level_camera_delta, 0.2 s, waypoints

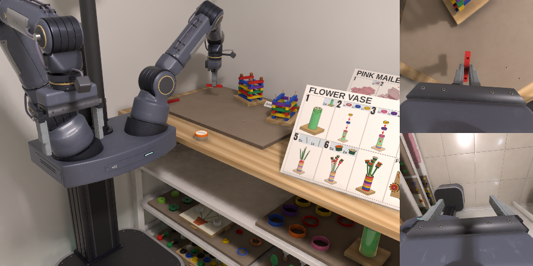R -269 337 746, 0 100 0, -71 0 -70, 110. L 74 510 1822, 0 100 0, -23 0 -97, 11. Base. Camera 1426, 0 39 92, 100 0 0

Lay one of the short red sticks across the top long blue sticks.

R500500500500500500500 L536467472500504500498 B500500500
